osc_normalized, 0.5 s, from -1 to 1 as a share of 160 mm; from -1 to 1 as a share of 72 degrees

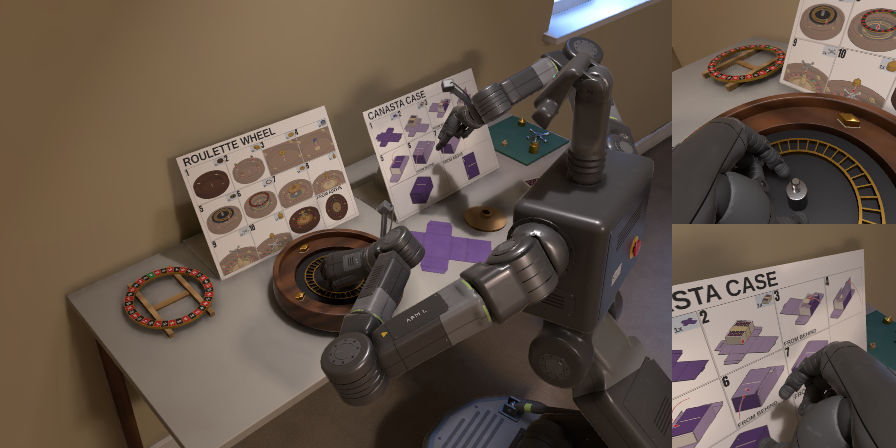R 458 -236 983, 42 20 -89, 42 -91 -1, 24, tips 16 19 125, 15 74 126, 6 43 74, -10 40 66, -22 39 60. L 461 193 831, 40 -33 -86, -71 -71 -6, 21, tips 15 -21 124, 15 -71 126, 7 -43 70, -10 -41 61, -21 -40 55. Base. Camera -211 1104 1824, 48 -64 -60, -80 -60 1

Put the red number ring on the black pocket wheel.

[0.000, 0.000, 0.000, 0.000, 0.000, 0.000, 0.49, 0.000, 0.000, 0.000, 0.000, 0.000, 0.000, 0.000, 0.000, 0.000, 0.000, 0.000, 0.000, 0.000, 0.000, 0.000, 0.000, -0.003, 0.075, 0.000, 0.000, 0.000, 0.58, 0.000, 0.000, 0.000, 0.000, -0.001, -0.006, 0.000, -0.003, 0.007, 0.000, 0.001, 0.022, -0.005, -0.001, 0.016, 0.000, 0.000, 0.000]
